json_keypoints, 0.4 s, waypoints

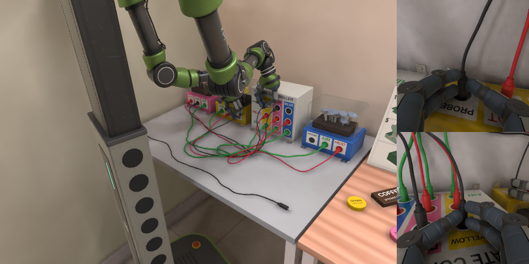R 540 42 160, 1 22 -98, -33 92 21, 2, tips 0 -9 143, 12 11 146, -12 10 145. L 497 209 52, 11 -23 -97, -16 96 -24, 6, tips 0 12 144, 12 -11 146, -12 -12 146. Base. Camera -267 -834 701, 41 77 -49, 86 -51 -10
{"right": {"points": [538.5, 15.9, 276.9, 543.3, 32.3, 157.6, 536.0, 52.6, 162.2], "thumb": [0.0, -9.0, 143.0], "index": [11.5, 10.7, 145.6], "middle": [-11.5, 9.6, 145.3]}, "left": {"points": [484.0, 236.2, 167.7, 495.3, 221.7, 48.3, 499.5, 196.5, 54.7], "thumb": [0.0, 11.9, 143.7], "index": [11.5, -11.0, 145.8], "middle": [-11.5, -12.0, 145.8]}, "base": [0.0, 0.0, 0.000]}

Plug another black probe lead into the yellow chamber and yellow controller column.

{"right": {"points": [539.8, 15.8, 276.4, 546.2, 27.7, 156.1, 535.8, 56.8, 162.6], "thumb": [0.0, -13.7, 142.9], "index": [11.5, 15.4, 145.6], "middle": [-11.5, 14.1, 145.3]}, "left": {"points": [484.8, 235.6, 167.0, 494.7, 229.7, 45.5, 501.8, 187.3, 56.3], "thumb": [0.0, 21.6, 146.0], "index": [11.5, -19.1, 146.8], "middle": [-11.5, -19.1, 146.8]}, "base": [0.1, 0.0, 0.000]}
